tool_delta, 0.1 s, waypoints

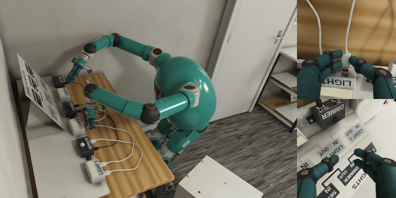R -355 772 1199, -36 50 -79, 42 -67 -61, 29, tips 0 -24 145, 12 23 147, -12 23 147. L -197 912 991, -5 100 5, 47 7 -88, 11, tips 0 13 144, 12 -15 146, -12 -15 146. Base. Camera 985, 7 57 82, 99 -13 0

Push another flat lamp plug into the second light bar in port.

R500500499500500500501t500500500i500500500m500500500 L497500504500500500490t500461472i500537478m500537478 B500500500
